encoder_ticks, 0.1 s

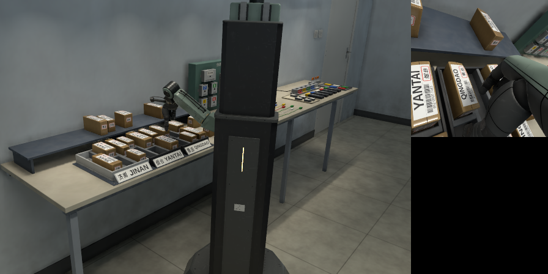R joints -80 9 114 -33 -101 52, 264 463 36, -1 4 -100, 96 27 0, 43, tips 19 13 149, 19 98 150, 8 52 89, -13 48 80. Torso joints 673. Base. Camera -1602 -93 666, 93 17 -34, 19 -98 3
1141,2155,3349,1675,894,2638,43,19,13,149,19,98,150,8,52,89,-13,48,80,673,0,0,2048

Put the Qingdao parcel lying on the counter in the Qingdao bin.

1217,2127,3387,1715,928,2477,43,19,14,149,19,98,150,8,53,89,-13,48,80,673,0,0,2048
